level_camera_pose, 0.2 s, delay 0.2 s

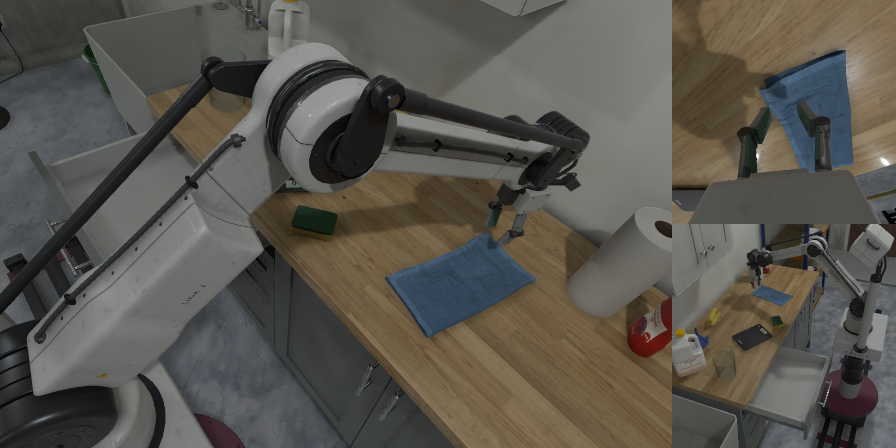R 430 646 569, 0 100 0, 30 0 -95, 41. Base. Camera 1633, 9 76 65, 99 -11 0
R607661392500600500530500405041 B500500500

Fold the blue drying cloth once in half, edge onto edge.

R609658389500600500496500400041
